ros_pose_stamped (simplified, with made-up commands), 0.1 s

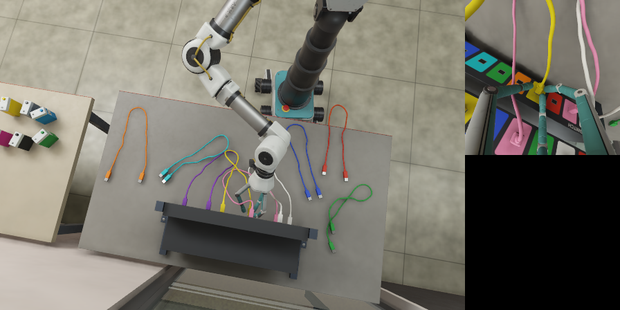R 691 -264 87, 59 -12 -79, 16 99 -4, 21, tips 0 -29 199, 10 5 199, -9 5 199. Base. Camera 712 -331 1218, -20 -1 -98, -3 100 0
pose: {position: {x: 0.6914, y: -0.2636, z: 0.0867}, orientation: {x: 0.069, y: 0.945, z: -0.043, w: 0.318}}
gripper: {position: 0.0208}
thumb: {thumb_x: 0.0000, thumb_y: -0.0294, thumb_z: 0.1990}
index: {index_x: 0.0098, index_y: 0.0045, index_z: 0.1988}
middle: {middle_x: -0.0088, middle_y: 0.0053, middle_z: 0.1988}
base: {forward: 0.0000, left: 0.0000, turn_left: 0.000}

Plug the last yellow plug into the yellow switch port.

pose: {position: {x: 0.6890, y: -0.2637, z: 0.0858}, orientation: {x: 0.069, y: 0.945, z: -0.042, w: 0.318}}
gripper: {position: 0.0226}
thumb: {thumb_x: 0.0000, thumb_y: -0.0305, thumb_z: 0.1995}
index: {index_x: 0.0098, index_y: 0.0049, index_z: 0.1993}
middle: {middle_x: -0.0093, middle_y: 0.0055, middle_z: 0.1989}
